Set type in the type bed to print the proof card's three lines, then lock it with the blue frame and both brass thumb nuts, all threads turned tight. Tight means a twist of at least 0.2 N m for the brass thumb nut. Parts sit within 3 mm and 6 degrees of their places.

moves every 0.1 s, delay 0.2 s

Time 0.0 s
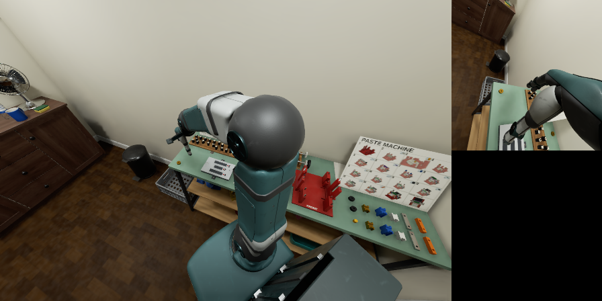C546 R449625378500600500446500584096t515488623i521606624m504606625e511532290 E467547

hold
B500500503
B499500510
B498500520
B498500530
R500500499 B497500539
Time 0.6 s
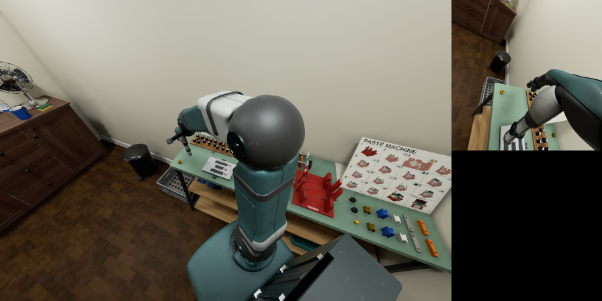C546 R449625378500600500446500584096t515488623i521606624m504606625e511532290 E467547

R499500500 B496500547
B496500555
B495500562
B495500568
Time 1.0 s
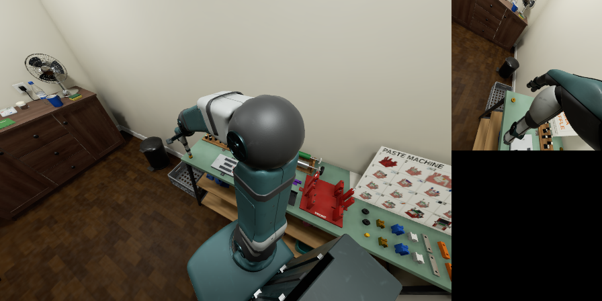C546 R449625378500600500446500584096t515488623i521606624m504606625e510532290 E467547

R500500499 B494500572
B494500576
B494500579
B494499580
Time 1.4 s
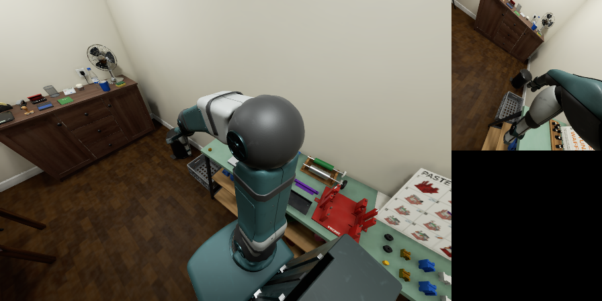C546 R449625378500600500446500584096t515488623i521606624m504606625e511532290 E467547

B494499580
B494499579
B494500575
B494500572
